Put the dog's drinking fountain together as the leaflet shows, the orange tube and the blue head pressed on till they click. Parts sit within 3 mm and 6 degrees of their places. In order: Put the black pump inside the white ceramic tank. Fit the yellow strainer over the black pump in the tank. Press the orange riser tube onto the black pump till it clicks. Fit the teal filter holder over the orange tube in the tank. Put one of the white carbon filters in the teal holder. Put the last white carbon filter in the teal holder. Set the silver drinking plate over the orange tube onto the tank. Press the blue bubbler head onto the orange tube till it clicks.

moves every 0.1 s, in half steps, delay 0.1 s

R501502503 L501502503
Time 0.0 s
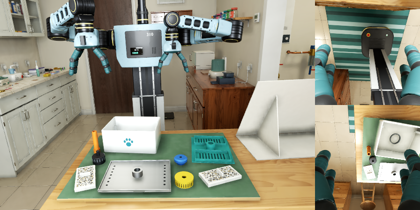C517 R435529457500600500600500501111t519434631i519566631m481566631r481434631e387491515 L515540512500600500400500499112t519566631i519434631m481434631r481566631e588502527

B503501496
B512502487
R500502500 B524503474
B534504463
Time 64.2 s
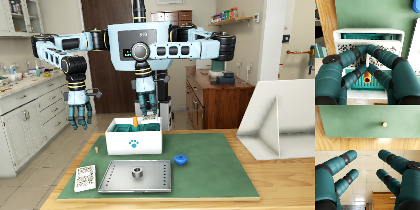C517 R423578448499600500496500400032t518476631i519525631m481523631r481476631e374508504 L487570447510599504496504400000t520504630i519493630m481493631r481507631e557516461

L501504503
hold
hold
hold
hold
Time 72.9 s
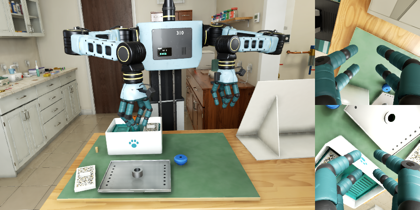C517 R476569417500600500422500438018t518483631i519517631m481517631r481483631e421505470 L561567457499600499538499407028t518522631i519477631m481478631r481522631e624516501

R468508483499550502500
R468508483499550502500
R465508483500548500500
R465508483498548499500
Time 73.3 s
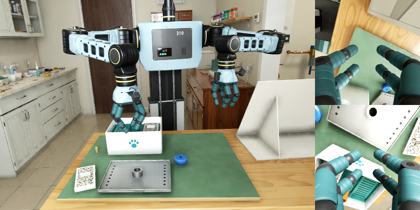C517 R471570414500600500409500459018t518483631i519517631m481517631r481483631e420505471 L561567457499600499538499407028t518522631i519477631m481478631r481522631e624516501

R465508483498548499500
R468508483498550499500
R468508483500550500500
R468510483500550500500
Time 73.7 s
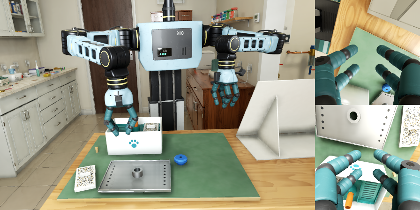C517 R465571411501600500400500490018t518483631i519517631m481517631r481483631e419506471 L561567457499600499538499407028t518522631i519477631m481478631r481522631e624516501

R467510485499548502500
R467510485499548502500
R467510485499548502500
R468512483500548500500
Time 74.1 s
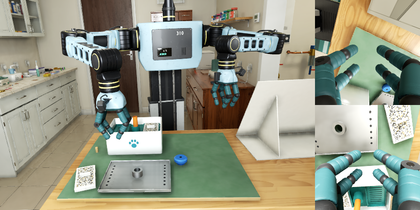C517 R460572408500600500401500515018t518483631i519517631m481517631r481483631e418507472 L561567457499600499538499407028t518522631i519477631m481478631r481522631e624516501

R468512483500548500500
R466512482500550500500
R465512483499550502500
R467514485499550502500
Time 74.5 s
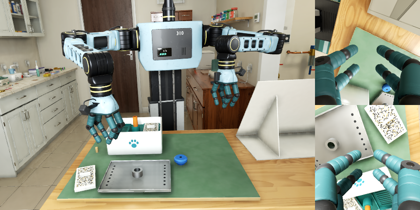C517 R454574404500600500411500545018t518483631i519517631m481517631r481483631e419508472 L561567457499600499538499407028t518522631i519477631m481478631r481522631e624516501

R467514485499548502500
R468516483500548500500
R468516483500548500500
R468518483500548500500
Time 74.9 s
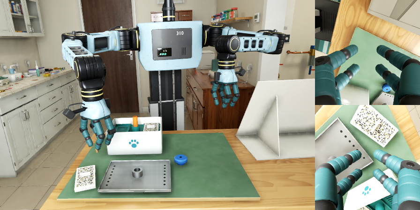C517 R449576402500600500424500566018t518483631i519517631m481517631r481483631e419509471 L561567457499600499538499407028t518522631i519477631m481478631r481522631e624516501

R468520483497548501500
R467524485499550502500
R467528485499550502500
R470534484499548502500
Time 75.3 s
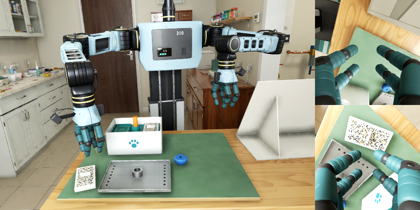C517 R443580398500600500449500586018t518483631i519517631m481517631r481483631e421511470 L561567457499600499538499407028t518522631i519477631m481478631r481522631e624516501

R473544486499542502500
R476552489500536500500
R485550494498524499500
R492542497
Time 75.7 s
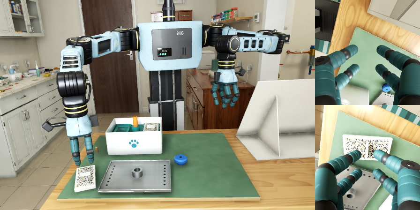C517 R439586396500600501469499595018t518483631i519517631m481517631r481483631e424514469 L561567457499600499538499407028t518522631i519477631m481478631r481522631e624516501

R499528502
hold
R501506503499500502500
hold
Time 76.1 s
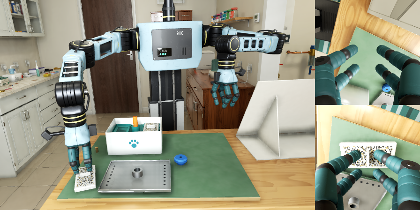C517 R438592395501600500474500597018t518483631i519517631m481517631r481483631e426517468 L561567457499600499538499407028t518522631i519477631m481478631r481522631e624516501

hold
hold
R501510506
R503518507502500501500
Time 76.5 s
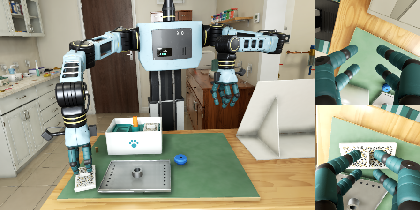C517 R438592395500600500474500597018t518483631i519517631m481517631r481483631e426517468 L561567457499600499538499407028t518522631i519477631m481478631r481522631e624516501

R503526507
R502526504t500504500i500495500m500495500r500506500
R502522501
R502516501t500504500i500495500m500495500
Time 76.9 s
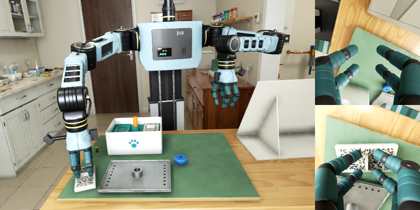C517 R438596396500600501474499597015t518485631i519516631m481515631r481485631e427519468 L561567457499600499538499407028t518522631i519477631m481478631r481522631e624516501

R501510503t500504500i500495500m500495500r500506500
Rt500504500i500495500m500495500r500506500
Rt500504500i500495500m500495500
Rt500504500i500495500m500495500r500505500
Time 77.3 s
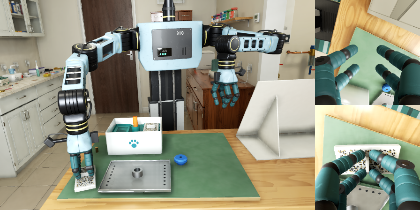C517 R438597395500600500474500597003t518490631i519509631m481509631r481491632e428520468 L561567457499600499538499407028t518522631i519477631m481478631r481522631e624516501

Rt500504501i500495500m500499500r500501500
Rt500503500i500499499r500500499
Rt500503498i500493496m500492496r500508496
Rt500507495i500487493m500486493r500515493
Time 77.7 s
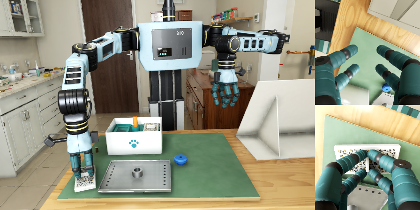C517 R438597395500600500474500597000t518492631i519508631m481509631r481492631e428520468 L561567457499600499538499407028t518522631i519477631m481478631r481522631e624516501

R501496503t500509494i500483491m500482491r500519491
R501482503t500509496r500517492
R501458506i500485493
R502428511e469452510
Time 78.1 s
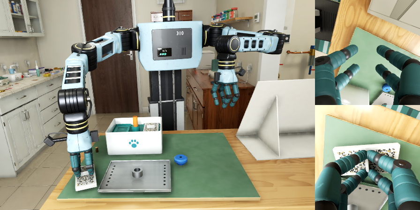C517 R438595396500600501474499597000t519494630i519504629m481507631r481493631e427518468 L561567457499600499538499407028t518522631i519477631m481478631r481522631e624516501

R509404523499502502500t499506497i500490495m500486493r500514493
R514390539501506503500t499507497i500488494m500484493r500515493
R524392560503510502500t499508496i500487493m500483492r500516492
R532404580505514503500
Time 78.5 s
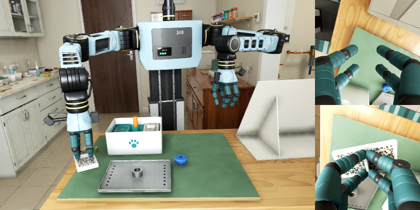C517 R439580399499600500476500597000t519493630i519504630m481508631r481494631e420511471 L561567457499600499538499407028t518522631i519477631m481478631r481522631e624515501

R540424598505516506500
R545446611505518506500
R548464620505520506500
R549478626505522506500
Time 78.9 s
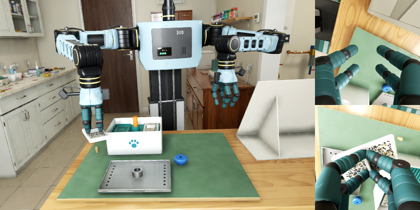C517 R446568415496600501485498599000t519492630i519504630m481508631r481497630e410504478 L561567457499600499538499407028t518522631i519477631m481478631r481522631e624515501

R551488627507522507500
R551494627507522507500
R547502619505520506500
R541512606505518506500e490494515
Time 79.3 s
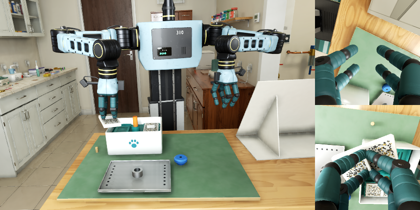C517 R454566435492600504497496600000t519492630i519504630m481508632r481497630e404504485 L561567457499600499538499407028t518522631i519477631m481478631r481522631e624515501

R531522582505514503500
R520528552
R512526528
R505518513
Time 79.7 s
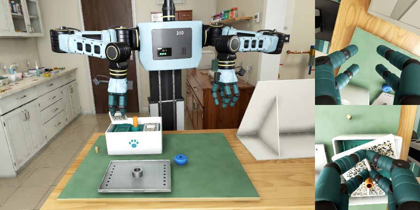C517 R459569448490599506505494600000t519492630i519504630m481508632r481497630e402504487 L561567457499600499538499407028t518522631i519477631m481478631r481522631e624516501

R503510507502500501500
R501504503
hold
hold
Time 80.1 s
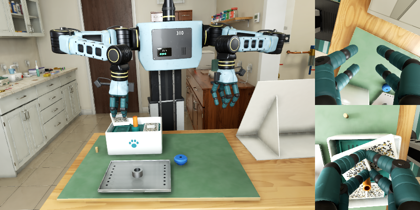C517 R459570448490599507505493600000t519492630i519504630m481508632r481497630e402504487 L561567457499600499538499407028t518522631i519477631m481478631r481522631e624516501

R501488503500502500500
R501478503500506500500
R501472503500514500500
R502476501502524501500
R502484501502534501500
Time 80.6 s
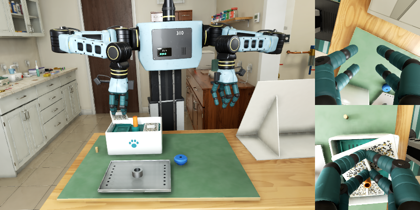C517 R459567448490599507508493599000t519492630i519504630m481508632r481497630e402503487 L561567457499600499538499407028t518522631i519477631m481478631r481522631e624516501

R502494501503540502500
R502506501503540502500
R502516501503536502500
R502526501502524501500
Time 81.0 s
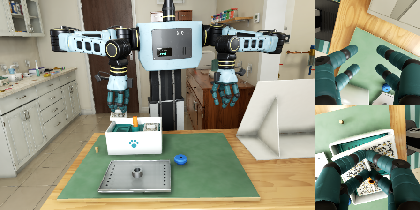C517 R459566448491599511528492596000t519492630i519504630m481508632r481497630e402503487 L561567457499600499538499407028t518522631i519477631m481478631r481522631e624516501

R502532501500514500500
R501526503
hold
hold
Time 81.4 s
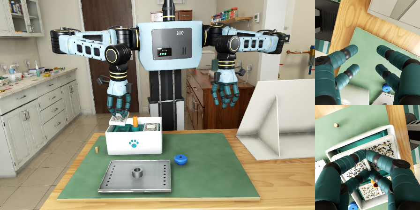C517 R459570448492599513538491592000t519492630i519504630m481508632r481497630e403505486 L561567457499600499538499407028t518522631i519477631m481478631r481522631e624516501

hold
hold
R502520501499502502500
R502538501
